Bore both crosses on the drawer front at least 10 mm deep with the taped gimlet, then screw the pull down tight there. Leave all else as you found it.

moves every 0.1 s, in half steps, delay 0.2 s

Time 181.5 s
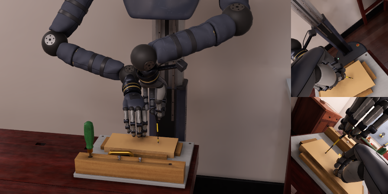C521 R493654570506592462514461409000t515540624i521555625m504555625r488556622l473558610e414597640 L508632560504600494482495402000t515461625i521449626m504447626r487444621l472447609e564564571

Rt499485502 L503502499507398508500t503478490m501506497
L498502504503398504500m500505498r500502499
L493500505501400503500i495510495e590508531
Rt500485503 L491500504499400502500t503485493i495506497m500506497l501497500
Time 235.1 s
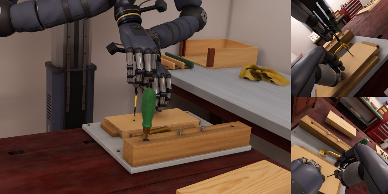C517 R501569502501600500548499412020t515531623i521565626m504568626r487570621l471570611e410541523 L506591514507592462484538591001t515461624i521444625m504444625r487444621l472442609e541545623

R495456504501452502500t500505501i499498500m500498500r500499500l500499500e474468456
R492468503503432501500i500494500m500495500r500495500l500495500
R489486504503404501500t500503500i500497500m500498500
R484498504502392499500t501513497i500492498m500495499r500496500
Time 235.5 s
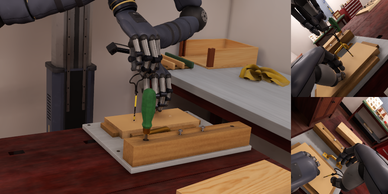C517 R500561503500600499573500431040t515519624i521574626m504574625r487575621l472577609e405536515 L506591514506592462484538591001t515461624i521444625m504444625r487444621l472442609e541545623

R483500500502392499500t500501500i500499500m500498500
R486502497502396499500l500499500
R489502493502398499500
R488502491502396499500 Lt500515503
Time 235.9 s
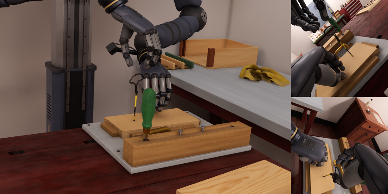C517 R497559504499600499600501499023t516530623i521567625m504569625r487570621l472572609e395523503 L506591514507592462484538591001t515461624i521444625m504444625r487444621l472442609e541545623

R490502489502388499500t500499500
R491502486503382501500
R495500485501380502500e599466475
R497500486501392502500e595462480
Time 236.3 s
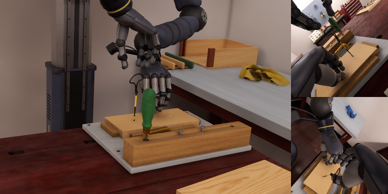C517 R494559503500600499571500570029t515525625i521569626m504569625r487569621l472571609e402515495 L506591514507592462484538591002t515461624i521444625m504444625r487444621l472442609e541545623

R498500490501434502500e560474491
hold
Lt499514502
hold
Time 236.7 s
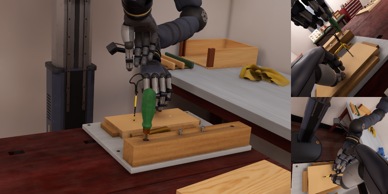C517 R493559500501600500507500600029t515525625i521569626m504569625r487569621l472571609e419508491 L506591514506592462484538591002t515461624i521444625m504444625r487444621l472442609e541545623

hold
R505506496501496502500
R517526489505472502500 Lt500514503
R526546484509452501500t500505500i500495500m500495500r500496500l500496500
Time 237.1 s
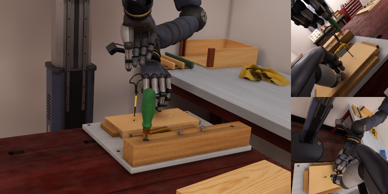C517 R493559500500600500506500600029t515525625i521569626m504569625r487569621l472571609e419508491 L506591514507592462484538591002t515461623i521444625m504444625r487444621l472442609e541545623

R522550490509464501500t500506500i500494500r500491500l500495500
R509542497503486501500t500506500i500494500m500494500r500496500l500495500
R500528500t500505500i500493500m500494500r500495500l500495500
R497516499t500505500i500494500m500495500r500495500l500495500
